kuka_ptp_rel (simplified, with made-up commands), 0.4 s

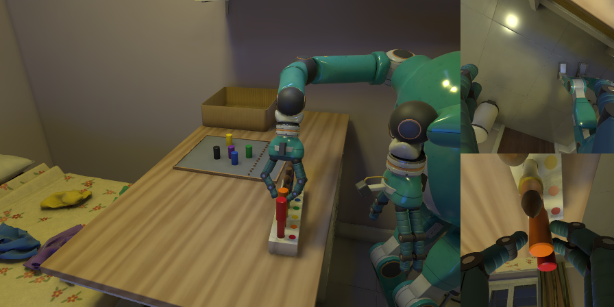R joints 113 27 -77 79 90 -66 -76, 536 139 917, 15 35 -92, -89 46 3, 24, tips 0 -19 144, 12 22 146, -12 21 147. L joints 113 110 -87 125 -75 84 -51, 375 378 955, 0 0 -100, 0 -100 0, 126, tips 0 75 145, 12 -74 147, -12 -74 147. Torso joints 418. Camera 706 898 1411, -5 -90 -44, -100 8 -4

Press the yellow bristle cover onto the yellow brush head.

R: PTP_REL {A1 1.24, A2 0.95, A3 1.24, A4 0.39, A5 1.22, A6 -1.71, A7 -0.25}
R: GRIP(31.2)
R: SET_thumb({thumb_x 0.0, thumb_y -4.0, thumb_z 1.0})
R: SET_index({index_x 0.0, index_y 1.2, index_z 1.0})
R: SET_middle({middle_x 0.0, middle_y 1.2, middle_z 0.1})
L: PTP_REL {A1 -0.02, A2 -0.01, A3 -0.03, A4 0.05, A5 -0.03, A6 -0.03, A7 0.04}
